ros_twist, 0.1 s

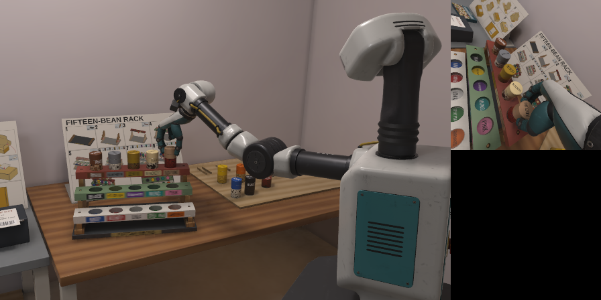R 732 -319 212, 0 0 -100, 100 -5 0, 32, tips 15 21 125, 24 68 126, 6 67 125, -10 43 56, -22 42 51. Base. Camera -63 766 612, 46 -84 -28, -87 -49 4

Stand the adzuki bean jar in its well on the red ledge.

twist: {linear: {x: 0.003, y: 0.000, z: -0.020}, angular: {x: 0.00, y: 0.00, z: 0.00}}
gripper: {position: 0.017}
thumb: {thumb_x: 0.000, thumb_y: 0.000, thumb_z: 0.000}
index: {index_x: 0.000, index_y: 0.000, index_z: 0.000}
middle: {middle_x: 0.000, middle_y: 0.000, middle_z: 0.000}
ring: {ring_x: 0.000, ring_y: 0.000, ring_z: 0.000}
little: {little_x: 0.000, little_y: 0.000, little_z: 0.000}
cmd_vel: {linear: {x: 0.000, y: 0.000}, angular: {z: 0.00}}
